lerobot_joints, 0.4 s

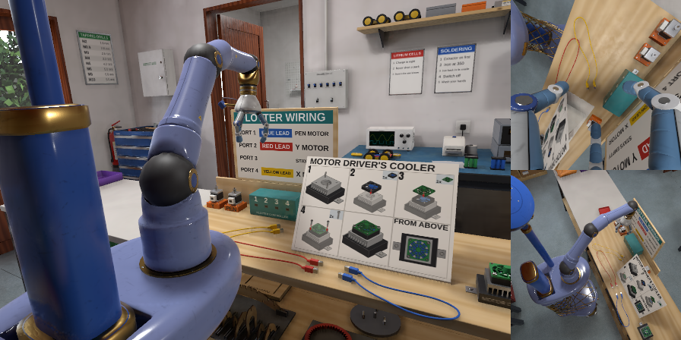R joints -18 39 -11 56 8 95 9, 568 126 321, -17 0 -99, 99 0 -17, 89, tips 0 -53 146, 46 26 147, -46 26 147. Torso joints 579. Base. Camera -392 -468 485, 84 50 -24, 50 -87 -6
{"j1.pos": -18.4, "j2.pos": 39.2, "j3.pos": -10.9, "j4.pos": 55.8, "j5.pos": 8.2, "j6.pos": 95.1, "j7.pos": 9.4, "grip.pos": 63, "thumb_x.pos": 0.0, "thumb_y.pos": -52.7, "thumb_z.pos": 146.3, "index_x.pos": 45.8, "index_y.pos": 26.2, "index_z.pos": 146.6, "middle_x.pos": -45.6, "middle_y.pos": 26.3, "middle_z.pos": 146.6, "t1.pos": 579.2, "forward.pos": 0.0, "left.pos": 0.0, "turn_left.pos": 0.0}

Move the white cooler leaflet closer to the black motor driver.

{"j1.pos": -18.3, "j2.pos": 39.4, "j3.pos": -10.9, "j4.pos": 55.6, "j5.pos": 8.3, "j6.pos": 95.2, "j7.pos": 9.4, "grip.pos": 63, "thumb_x.pos": 0.0, "thumb_y.pos": -52.5, "thumb_z.pos": 146.3, "index_x.pos": 45.2, "index_y.pos": 26.1, "index_z.pos": 146.6, "middle_x.pos": -44.8, "middle_y.pos": 26.2, "middle_z.pos": 147.0, "t1.pos": 579.2, "forward.pos": 2.6, "left.pos": -116.2, "turn_left.pos": 0.1}
